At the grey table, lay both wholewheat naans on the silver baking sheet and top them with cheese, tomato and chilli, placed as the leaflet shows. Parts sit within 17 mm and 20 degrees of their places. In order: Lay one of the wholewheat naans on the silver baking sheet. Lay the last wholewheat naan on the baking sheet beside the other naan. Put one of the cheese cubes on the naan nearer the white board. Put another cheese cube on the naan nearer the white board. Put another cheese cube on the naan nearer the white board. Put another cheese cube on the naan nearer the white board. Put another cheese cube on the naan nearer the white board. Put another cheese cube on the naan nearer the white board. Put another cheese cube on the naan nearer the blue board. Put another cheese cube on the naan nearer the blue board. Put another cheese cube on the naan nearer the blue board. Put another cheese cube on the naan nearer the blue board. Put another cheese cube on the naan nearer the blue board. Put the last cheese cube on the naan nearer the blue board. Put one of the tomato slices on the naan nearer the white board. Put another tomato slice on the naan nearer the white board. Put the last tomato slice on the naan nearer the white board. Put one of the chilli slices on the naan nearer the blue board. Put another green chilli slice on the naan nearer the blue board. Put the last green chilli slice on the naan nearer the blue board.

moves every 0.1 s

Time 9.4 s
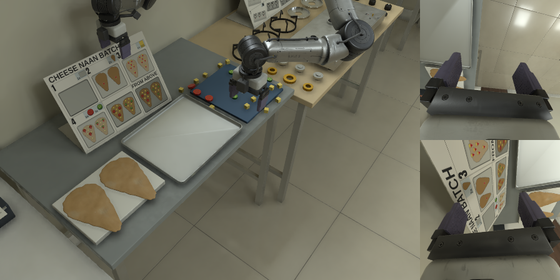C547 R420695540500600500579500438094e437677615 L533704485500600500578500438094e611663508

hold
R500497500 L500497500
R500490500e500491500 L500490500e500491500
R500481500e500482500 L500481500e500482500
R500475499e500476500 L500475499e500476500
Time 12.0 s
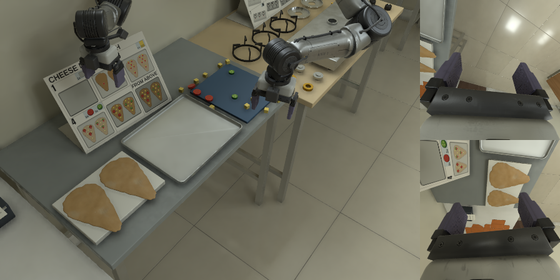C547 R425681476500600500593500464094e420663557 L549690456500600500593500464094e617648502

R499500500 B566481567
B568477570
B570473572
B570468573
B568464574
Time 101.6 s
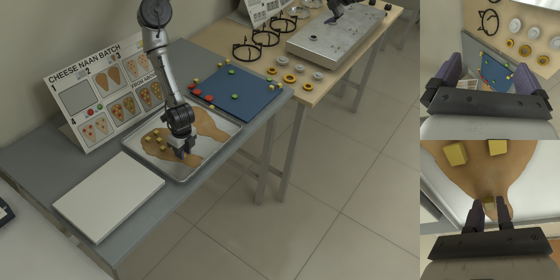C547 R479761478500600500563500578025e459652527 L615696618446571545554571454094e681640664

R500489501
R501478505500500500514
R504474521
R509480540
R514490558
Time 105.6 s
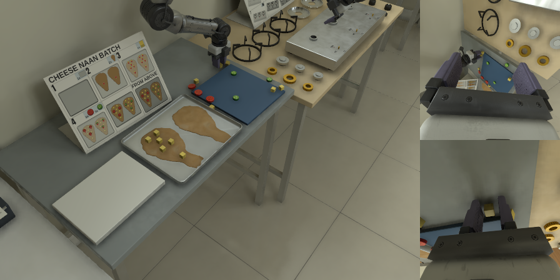C547 R513765620501600501570499571030e453679579 L615696618446571545554571454094e681640664

R500503499
hold
hold
hold
R500499500500500501496
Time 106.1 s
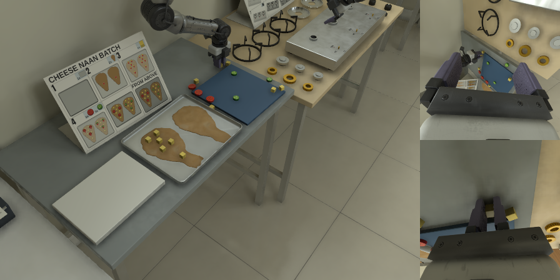C547 R513765619500600500570500571016e454679579 L615696618446571545554571454094e681640664

R500494500
R501487500500500500500
R500477500
R499471500
R500479500
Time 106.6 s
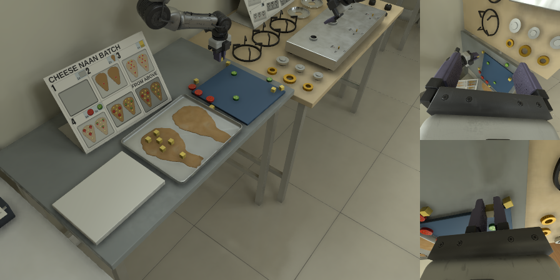C547 R513756619500600500570500571016e451677578 L615696618446571545554571454094e681640664

R500492500
hold
hold
hold
hold
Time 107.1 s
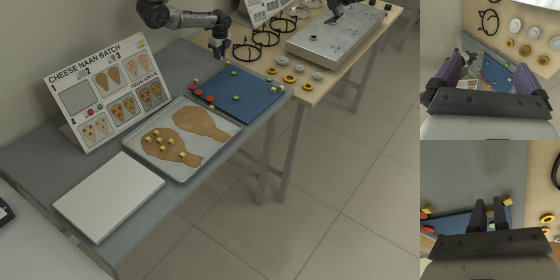C547 R513755619500600500570500571016e450677578 L615696618446571545554571454094e681640664

R496500491
R490500480e492492483
R482499464500499500500e486484473
R478499453500498500500e481478468
R474498446500498500500e478473466
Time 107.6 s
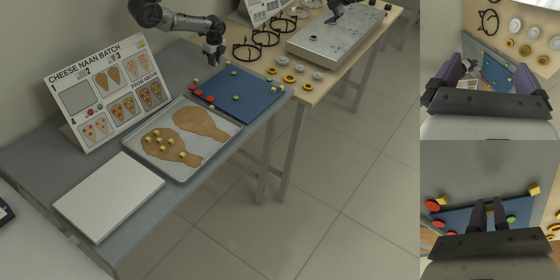C547 R506755604500600500569500572016e445671569 L615696618446571545554571454094e681640664

R472499443500498500500e478471466
R472498441500498500500e479469467
R472498441500498500500e481469470
R472498441500498500500e483468473
R472499442500498500500e485469476
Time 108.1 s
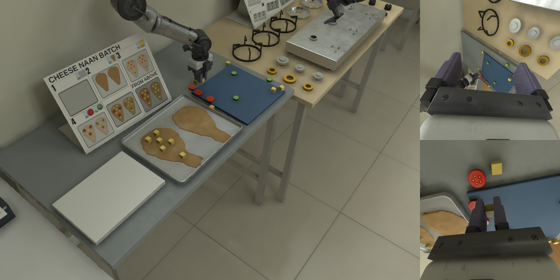C547 R491754574500600500566500575016e434656553 L615696618446571545554571454094e681640664

R472499442e488470479
R472499442500498500500
R472498441
R472499442499498500500
R474500445499498500500
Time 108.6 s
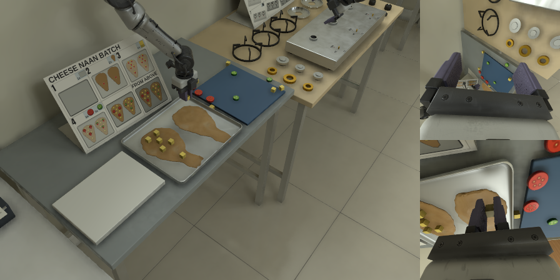C547 R477753544500600500564500577016e429642544 L615696618446571545554571454094e681640664

R476504452500498500500
R483513464
R490522478
R496524492
R499518498500500500510
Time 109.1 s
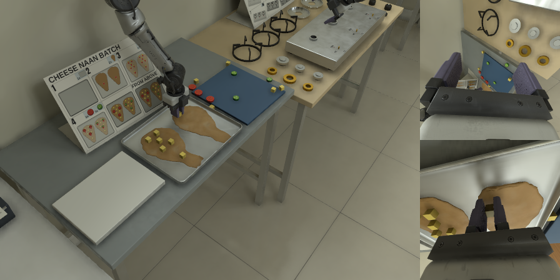C547 R471761531500600500563500578016e433642540 L615696618446571545554571454094e681640664

R499509500500500500509
R500503500
hold
hold
R500500500
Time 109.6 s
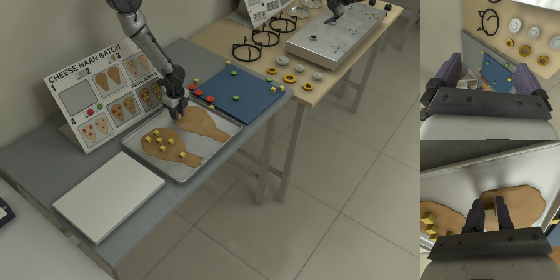C547 R471763531500600500563500578025e434644540 L615696618446571545554571454094e681640664

hold
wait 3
R500490500
R501480502500500500514e491485497
R505472509500499501500
R513471521500498500500
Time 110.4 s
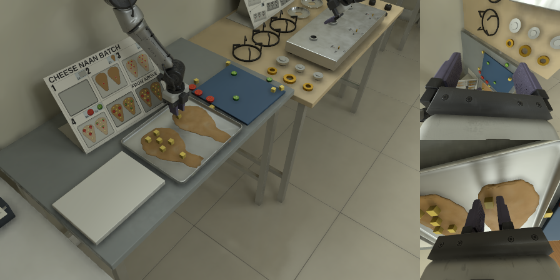C547 R471758532500600500563500578025e431639539 L615696618446571545554571454094e681640664

R523479537500496500500
R529490548500495500500
R534497554500494500500
R534498555500494500500
R533497555500494500500e513526510
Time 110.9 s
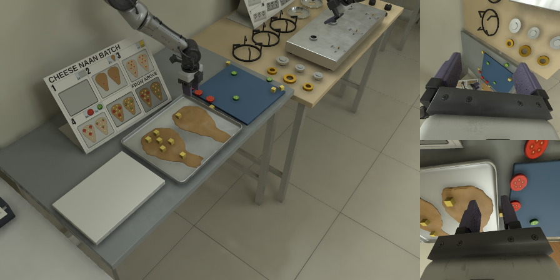C547 R484750553500600500556500583039e431644544 L615696618446571545554571454094e681640664

R534497555500494500500e516528510
R534497555500494500500e518531513
R533497555500494500500e520533516
R533497556500494500500e523534519
R534497555501494500500e526534521
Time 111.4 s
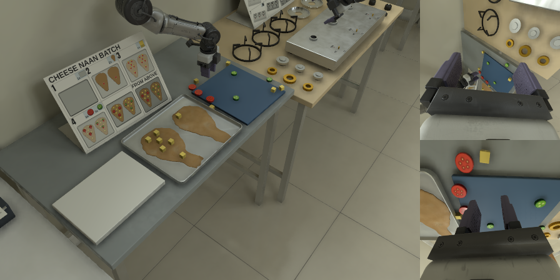C547 R503748584500600499546501589039e440660551 L615696618446571545554571454094e681640664

R534497555501495500500e529534524
R533497554500495500500e530533526
R531497552500494500500e531531528
R529497547500495500500e530527527
R522498536500496500500
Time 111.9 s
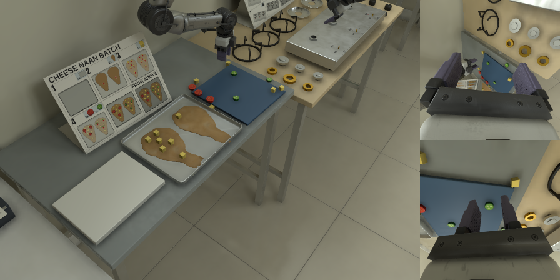C547 R519747611500600500537500593039e456676565 L615696618446571545554571454094e681640664

R515498525500497500500
R507499512
hold
hold
R500500500
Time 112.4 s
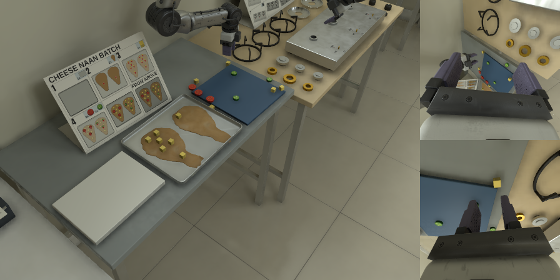C547 R523746617500600500535500594039e460680569 L615696618446571545554571454094e681640664

R500501501500501500490
R501503505500503500500
R501506510500505500500
R502507513500506500500
R501507511500506500500
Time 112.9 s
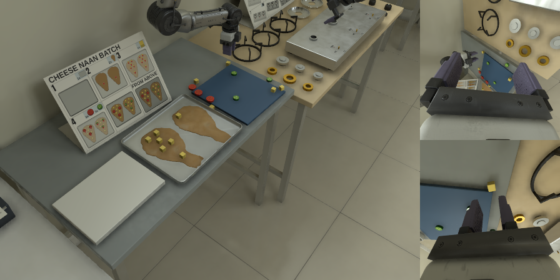C547 R524748621500600500540500591032e461681573 L615696618446571545554571454094e681640664

R501504506
hold
hold
hold
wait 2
R500510500500499500500
